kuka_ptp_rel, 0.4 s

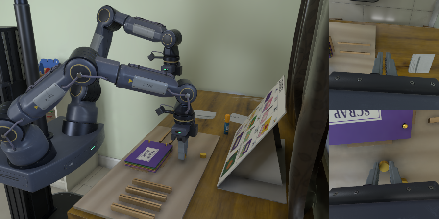R joints -24 60 -5 53 -15 75 27, 601 -12 33, 0 0 -100, 1 100 0, 21. L joints -8 15 -6 88 -19 78 6, 456 263 160, 0 0 -100, 2 100 0, 6. Torso joints 338. Base. Camera 838 -817 510, -33 88 -35, 93 36 1

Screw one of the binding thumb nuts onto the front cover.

R: PTP_REL {A1 -3.41, A2 -3.65, A3 0.04, A4 2.48, A5 0.46, A6 2.64, A7 3.18}
R: GRIP(0.1)
L: GRIP(7.8)
